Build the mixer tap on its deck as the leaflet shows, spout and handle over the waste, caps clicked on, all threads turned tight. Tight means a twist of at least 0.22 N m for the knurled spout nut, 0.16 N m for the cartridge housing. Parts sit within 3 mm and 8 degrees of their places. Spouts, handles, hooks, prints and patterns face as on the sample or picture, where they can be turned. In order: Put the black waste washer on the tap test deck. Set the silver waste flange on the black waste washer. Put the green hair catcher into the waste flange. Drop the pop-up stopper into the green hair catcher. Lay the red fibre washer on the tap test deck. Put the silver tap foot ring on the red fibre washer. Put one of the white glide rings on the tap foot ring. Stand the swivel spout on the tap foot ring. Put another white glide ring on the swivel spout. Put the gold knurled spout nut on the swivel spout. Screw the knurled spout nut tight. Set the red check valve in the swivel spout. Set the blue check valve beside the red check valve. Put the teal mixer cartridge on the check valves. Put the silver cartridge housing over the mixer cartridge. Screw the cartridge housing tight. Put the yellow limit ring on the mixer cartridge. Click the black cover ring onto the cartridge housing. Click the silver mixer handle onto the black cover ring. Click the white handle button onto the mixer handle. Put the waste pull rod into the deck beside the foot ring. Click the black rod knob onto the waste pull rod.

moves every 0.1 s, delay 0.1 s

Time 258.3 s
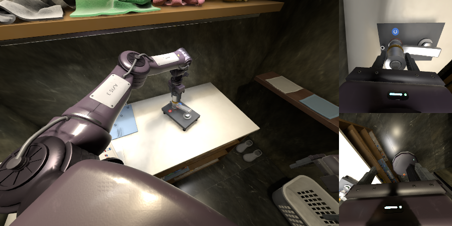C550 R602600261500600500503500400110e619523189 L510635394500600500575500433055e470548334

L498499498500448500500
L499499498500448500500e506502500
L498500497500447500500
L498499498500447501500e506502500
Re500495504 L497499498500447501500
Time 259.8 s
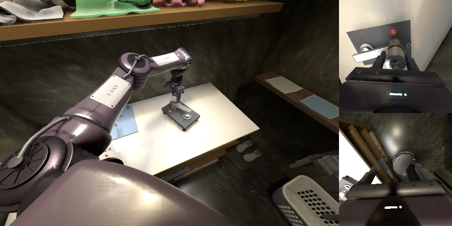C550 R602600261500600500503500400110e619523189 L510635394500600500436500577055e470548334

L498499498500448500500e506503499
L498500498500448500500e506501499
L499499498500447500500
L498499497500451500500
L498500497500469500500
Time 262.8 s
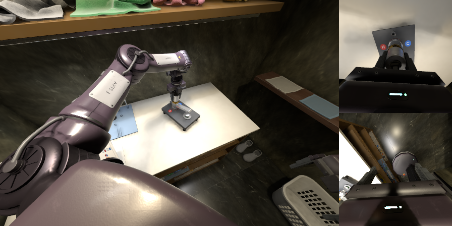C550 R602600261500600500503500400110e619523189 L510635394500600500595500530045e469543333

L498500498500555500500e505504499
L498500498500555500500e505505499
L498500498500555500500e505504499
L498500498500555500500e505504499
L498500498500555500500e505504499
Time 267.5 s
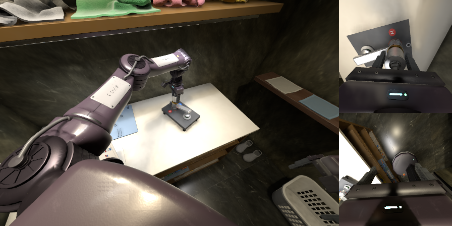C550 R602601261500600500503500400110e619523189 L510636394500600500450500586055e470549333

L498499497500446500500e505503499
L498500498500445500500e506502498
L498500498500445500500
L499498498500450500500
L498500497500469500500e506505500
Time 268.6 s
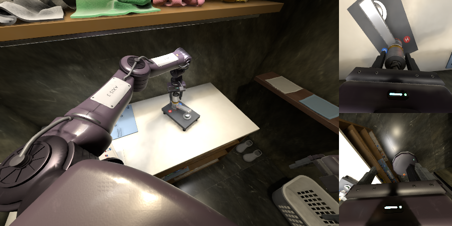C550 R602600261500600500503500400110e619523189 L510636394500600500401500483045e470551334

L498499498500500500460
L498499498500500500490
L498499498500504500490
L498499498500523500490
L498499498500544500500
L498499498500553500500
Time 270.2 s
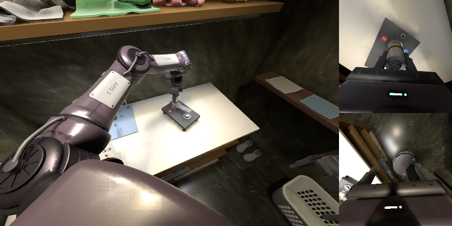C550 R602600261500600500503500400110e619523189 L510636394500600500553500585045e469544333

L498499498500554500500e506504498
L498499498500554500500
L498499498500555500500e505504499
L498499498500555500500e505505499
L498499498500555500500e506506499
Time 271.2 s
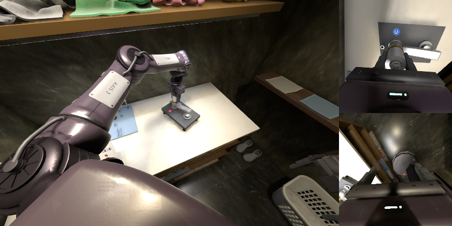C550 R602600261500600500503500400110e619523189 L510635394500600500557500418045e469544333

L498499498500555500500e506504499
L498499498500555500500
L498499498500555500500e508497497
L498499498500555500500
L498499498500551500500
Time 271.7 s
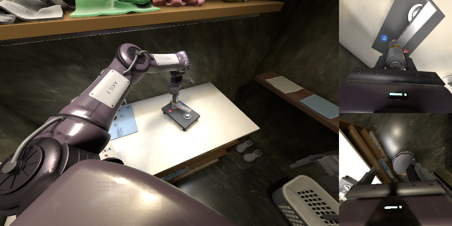C550 R602600261500600500503500400110e619523189 L510636394500600500450500414045e469541333

L498499498500532500500
hold
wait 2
L498499498500500500510
hold
hold
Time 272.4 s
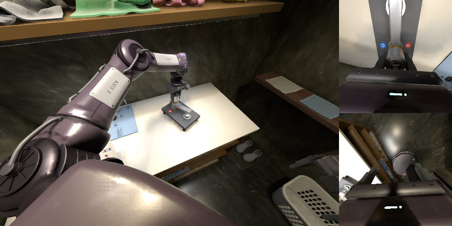C550 R602600261500600500503500400110e619523189 L510636394500600500421500439045e470540332

hold
hold
hold
L499500499500488500500
L499500499500467500500
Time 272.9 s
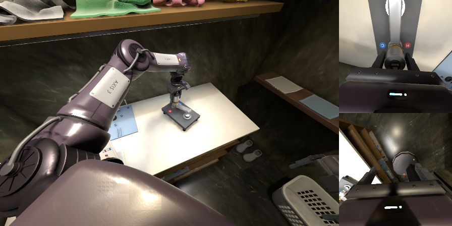C550 R602600261500600500503500400110e619523189 L510636394500600500422500437055e470540333

L498499499500453500500
L498499498500449500500
L498499498500448500500
L498500498500448500500
L499500498500449500500
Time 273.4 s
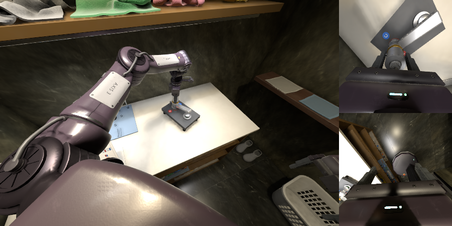C550 R602600261500600500503500400110e619523189 L510636394500600500500500400055e469545333

L499500498500449500500
L498499498500449500500
L498499498500448500500
L498500498500448500500e506503499
L498500497500449500500
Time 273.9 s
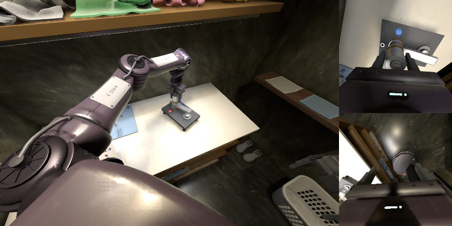C550 R602600261500600500503500400110e619523189 L510636394500600500588500452055e470550333

L499498498500449501500e506500499
Re499498503 L498499498500448501500
L498498498500448500500
L498499498501448500500e504502499
L497502497500448500500e504503499
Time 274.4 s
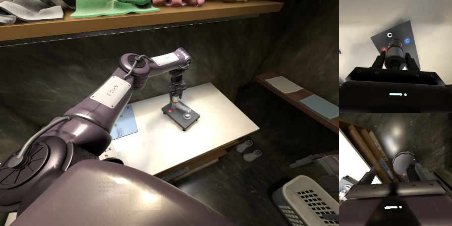C550 R602600261500600500503500400110e618523189 L510636394500600500589500546055e470549334

L499499498500449500500e507500498
L498500497500449500500
L499499498500448500500e507503499
L498499498500448500500
L498499498500448500500e506502499
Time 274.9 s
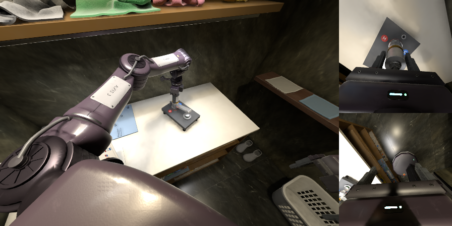C550 R602600261500600500503500400110e619523189 L511636394500600500511500599055e470550333

L497500497500448500500
L498499498500449500500e506502499
L498499497500460500500
L499498498500481500500
L498500497500495500500
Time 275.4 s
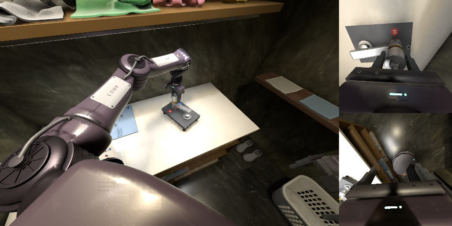C550 R602600261500600500503500400110e619523189 L510636394500600500441500581055e470550333

hold
L498499498500500500460
L498499498500501500460
L498499498500501500460
L498499498500500500460
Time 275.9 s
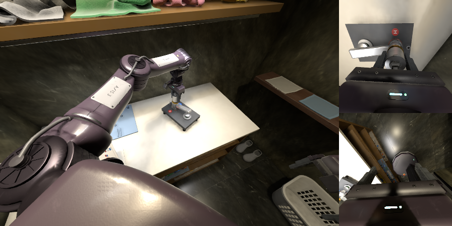C550 R602600261500600500503500400110e619523189 L510636394500600500440500580045e470550333

L498499498500500500490
L498499498500500500490
L498499498500500500490
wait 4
L498499498500521500500
L498499498500542500500e503491500
L498499498500549500500
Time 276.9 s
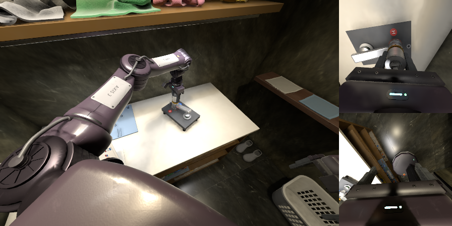C550 R602600261500600500503500400110e619523189 L510636394500600500468500595045e470548333

L498499498500549500500
L498499498500549500500
L498499498500549500500
L498499498500550500500e504501499
L498499498500550500500e504507500
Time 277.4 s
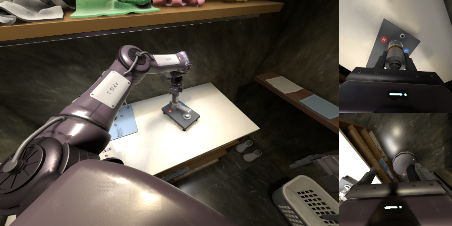C550 R602600261500600500503500400110e618523189 L510636394500600500557500582045e469543333

L498499498499549500500
L498499498499549500500e507503500
L498499498499550500500e506505500
L498499498500550500500e504505499
L498499497500550500500
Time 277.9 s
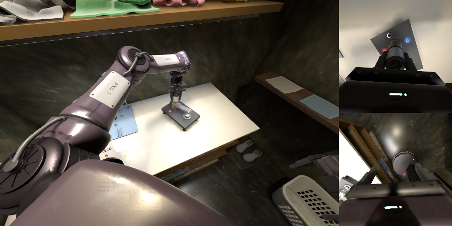C550 R602600261500600500503500400110e618523189 L510636394500600501600500503045e469544333

L498499497500550500500e505502498
L498499497500550500500e506506498
L498499498500549500500
L498499498500549500500e507503498
L498499498500548500500e506507499
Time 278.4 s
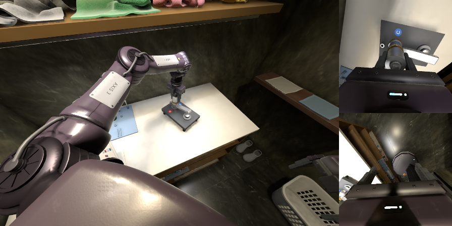C550 R602601261500600500503500400110e619523189 L510636394500600500561500421045e469544333

L498499498500537500500
L498499498500526500500
L498499498500520500500e506505499
L498499498500519500500
L498499498500519500500
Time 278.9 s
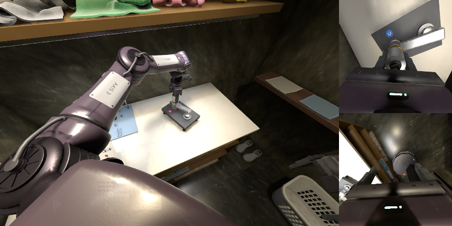C550 R602601261500600500503500400110e619523189 L510636394500600500513500401045e469545333

L498499498500519500500e506504499
L498499498500519500500
L498499498500519500500
L498499498500519500500
L498499498500519500500e505503499
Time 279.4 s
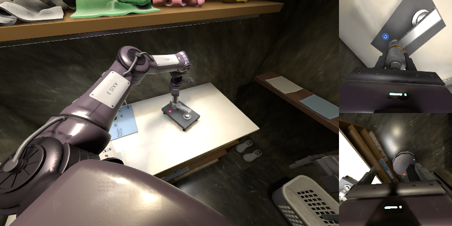C550 R602601261500600500503500400110e618523189 L510636394500600500477500403045e469544333

L498499498500519500500
L498499498500518500500
L498499498500514500500
L498499498500510500500
L498499498500508500500
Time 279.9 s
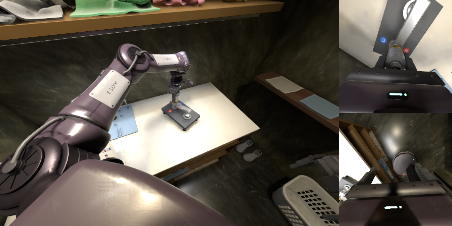C550 R602600261500600500503500400110e618523189 L510636394500600500451500413045e469542333

L498499498500507500500
L499499498500499500500
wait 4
L498499498500500500510
hold
hold
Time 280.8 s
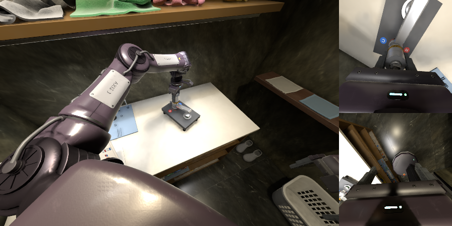C550 R602600261500600500503500400110e619523189 L510636394500600500451500413045e469542333

hold
hold
hold
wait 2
L499500499500500500460
L499499498500500500460
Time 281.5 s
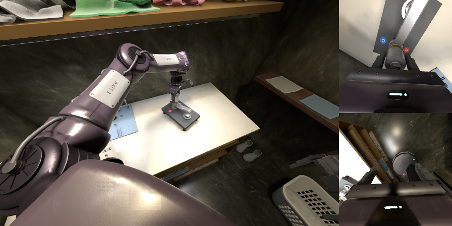C550 R602600261500600500503500400110e619523189 L510636394500600500451500413055e470542333

L498499498500500500460
hold
L498500499500499500490
L498500499500499500490
L498500499500500500490
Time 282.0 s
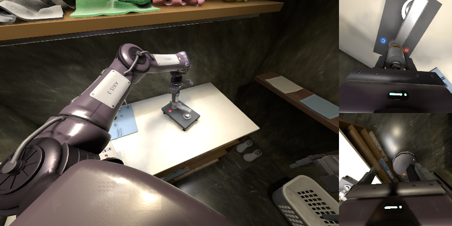C550 R602600261500600500503500400110e618523189 L511636394500600500451500413045e470543333

L498500499500502500500
L498500499500503500500
L498500499500504500500
L498500499500504500500
hold
hold
hold
L498500499500504499510
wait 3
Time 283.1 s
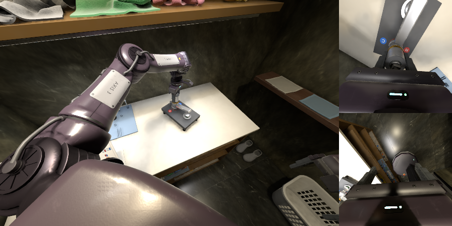C550 R602600261500600500503500400110e618523189 L510636394500600500449500414048e469542333

hold
L498499498
hold
hold
hold
hold
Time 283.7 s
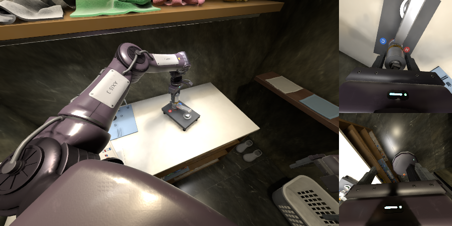C550 R602600261500600500503500400110e618523189 L510636394501600500447500415055e469542333

hold
hold
L499499499
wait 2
L499490498
L499480498
L498471498
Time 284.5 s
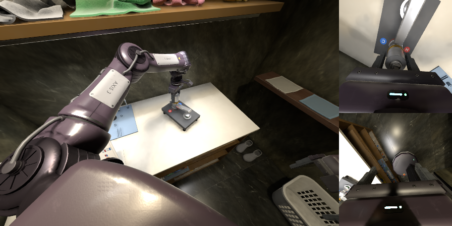C550 R602600261500600500503500400110e618523189 L511633394501600500446500416055e469540333

L498467498500500501500
L498468498
L499472498
L499479499
L497486499500499500491
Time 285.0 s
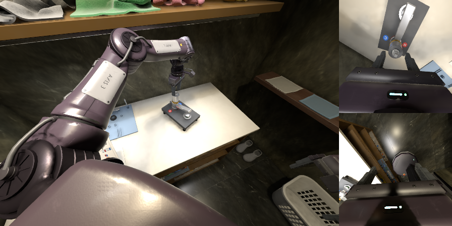C550 R602600261500600500503500400110e618523189 L511618394500600500446500416055e469532331

L492494498500496500500
L486498497500492500500
L479500496500487500500
L474501494500484500500
L471505494500482500500
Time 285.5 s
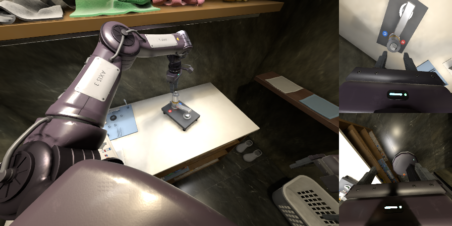C550 R602600261500600500503500400110e618523189 L504615393500600500460500408046e460529332

L471510495500482499500
L471516495500482500500
L471519495500481500500
L472520495500481500500
L472520494500482500500
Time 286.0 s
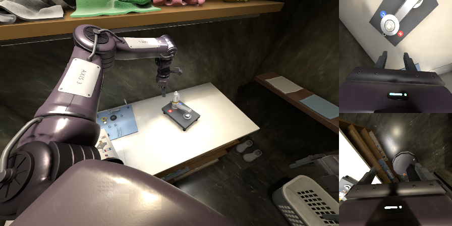C550 R602600261500600500503500400110e619523189 L491621391500600500490500400046e447532333

L471518494500482500500
L470515495500481500500
L469512494500481500500
L469510494500482500500
L469508494500482500500
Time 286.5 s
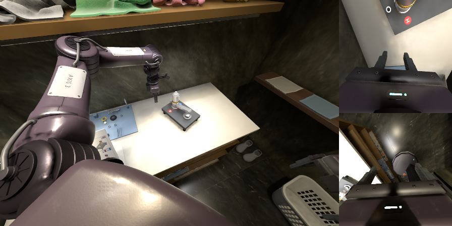C550 R602600261500600500503500400110e619523189 L475631389500600500526500403046e433537332

L468508494500482500500
L468507494500482500500
L469507494500481500500
L469508494500481500500
L469508494500482500500
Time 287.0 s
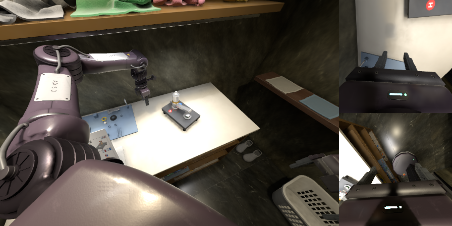C550 R602600261500600500503500400110e619523189 L458635386500600500558500418046e420541327

L468507495500482500500
L469507494500482500500
L469508494500482501500
L469508494500482501500
L469507494500481500500
